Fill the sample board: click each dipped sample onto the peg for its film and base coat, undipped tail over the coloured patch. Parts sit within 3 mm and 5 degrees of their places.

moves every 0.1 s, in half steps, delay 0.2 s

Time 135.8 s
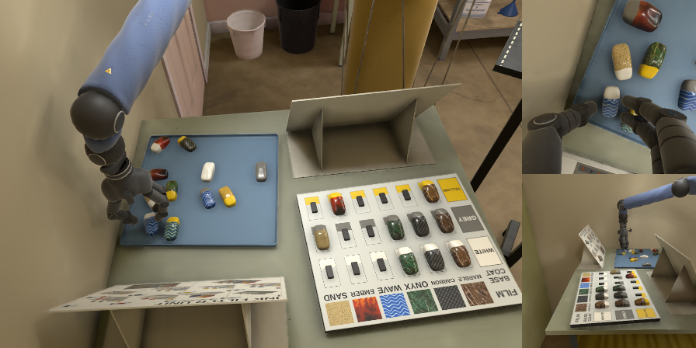C552 R412706380500600500594500534040t500468677i515530678m485530678e459590476

R505526505
R505516505
R505508505
R505504505
Rm500502500
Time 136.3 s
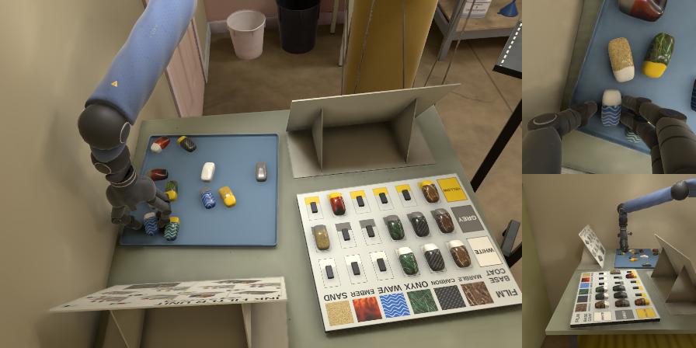C552 R412713380500600500596500528039t500468677i515530678m485529678e460595475

hold
Ri500501500
R505500505m500503500
R505496505
R505492505m500503501
hold
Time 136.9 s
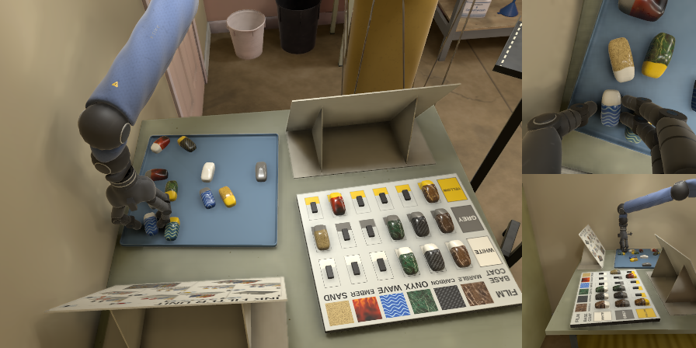C552 R412713380500600500596500528039t500468676i515530678m485529678e461595475

R505492505m500500501
Rm500499500
hold
R505496505t500504500i500496500m500495499
Rt500505500i500495500m500494500
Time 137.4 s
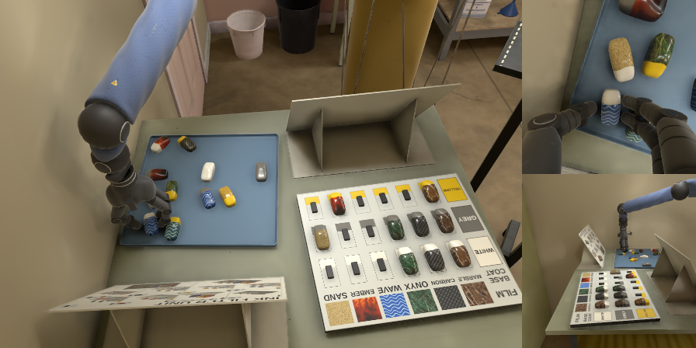C552 R412713380500600500596500528041t500468677i515531678m485532679e460595475

Rt500505500i500495500
Rt500505500i500495500m500495500
Rt500505500i500495500m500494500
Rt500505500i500495500m500494500
Rt500504499i500497499m500497499
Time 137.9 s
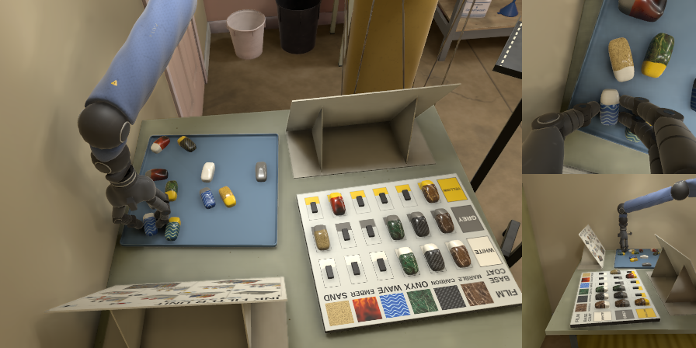C552 R412713380500600500596500528028t500474677i515525678m485525678e460595475

Rt500514495i500489496m500490496
Rt500524490i500482493m500482493
Rt500526488i500480492m500480492
R505494505t500526488i500479492m500479492
R505488505
R505480505m500478492
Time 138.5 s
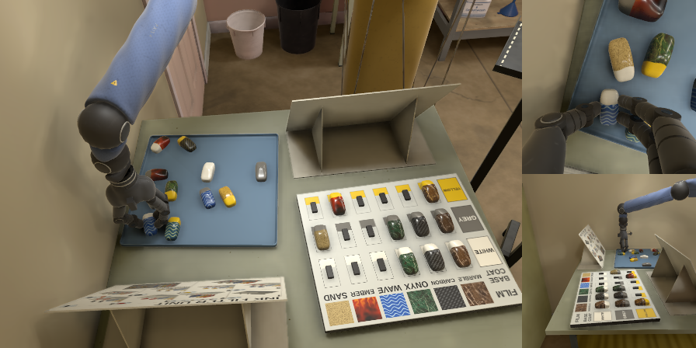C552 R412713380500600500596500528023t500477676i515523678m485523678e460595475

R505466505
R507454506
R527452501500502500500
R552458493
R576466488502504499500e512486485
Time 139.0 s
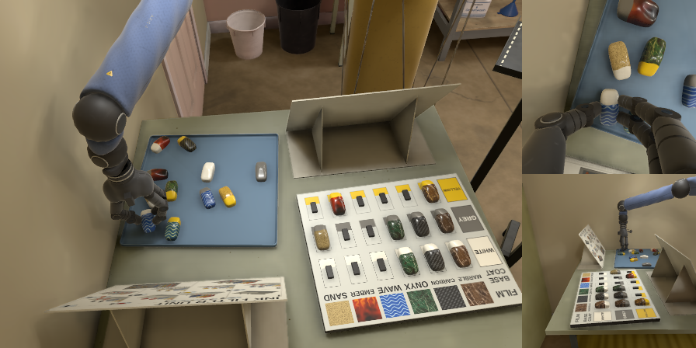C552 R412707380500600500596500528023t500478676i515523678m485523678e458591477

R594476482e517482484
R606486477501504498500e517482476
R610496478
R612496479501504498500e524496471
R612498479e530492467
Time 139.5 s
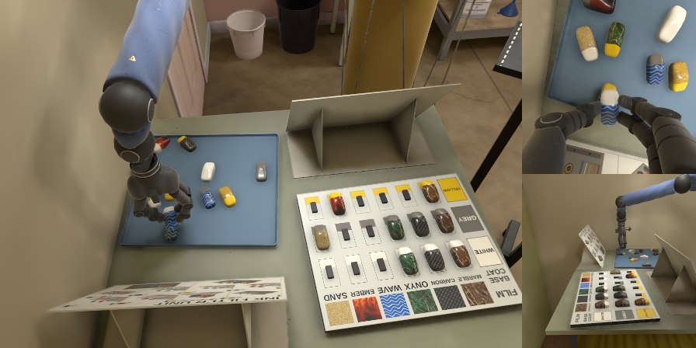C552 R433700376500600500597500525023t500478676i515523678m485523678e456584479

R610496476501502498500e534498466
R612496477501504498500e535510464
R612496479e536510466
R612496477499502498500e538498461
R612496477499504496500e543490458
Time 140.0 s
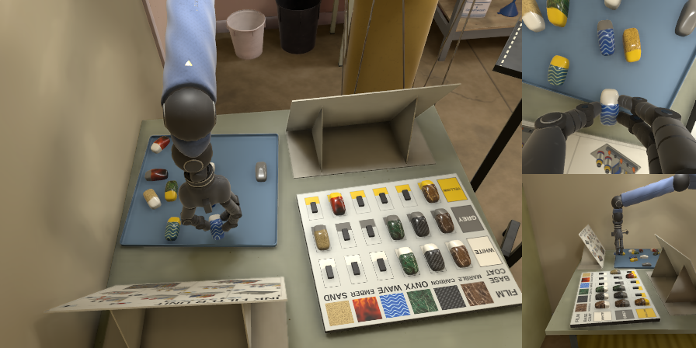C552 R462700369501600501598499522023t500478676i515523678m485523678e461581473

R612496477e548496455
R612496477501504498500e550508454
R610496476e552512454
R610496476501502498500e556514455
R608494478501504498500e558510456
